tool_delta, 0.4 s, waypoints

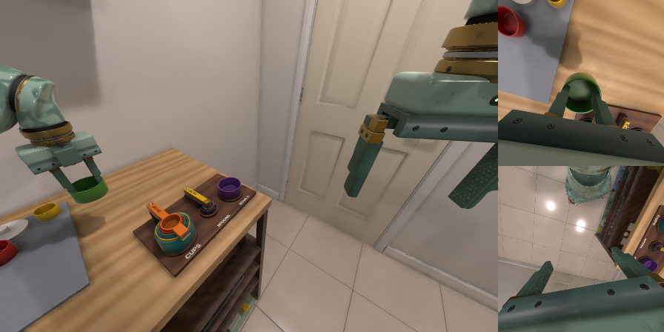R 188 133 149, 0 100 0, -99 0 15, 110. L -403 267 317, -1 100 0, 58 1 82, 41. Base. Camera 411, 0 55 83, 100 0 0

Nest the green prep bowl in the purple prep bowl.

R500500500500500500500 L432588499500500500503 B500500500
